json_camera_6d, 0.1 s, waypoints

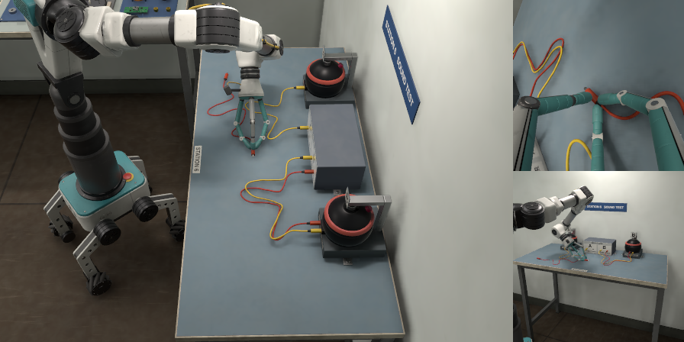R -11 -77 1508, 4 99 10, -4 -10 99, 9, tips 0 -17 199, 7 1 198, -7 3 198. Base. Camera 1128, 0 -63 -77
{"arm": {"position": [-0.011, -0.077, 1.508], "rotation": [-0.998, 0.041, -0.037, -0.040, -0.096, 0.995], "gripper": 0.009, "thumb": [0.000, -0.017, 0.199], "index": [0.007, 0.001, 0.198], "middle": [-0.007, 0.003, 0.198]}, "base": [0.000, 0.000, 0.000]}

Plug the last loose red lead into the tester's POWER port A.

{"arm": {"position": [-0.011, -0.087, 1.496], "rotation": [-0.998, 0.041, -0.037, -0.041, -0.096, 0.995], "gripper": 0.000, "thumb": [0.000, -0.017, 0.199], "index": [-0.001, 0.001, 0.195], "middle": [0.002, 0.003, 0.195]}, "base": [0.000, 0.000, 0.000]}
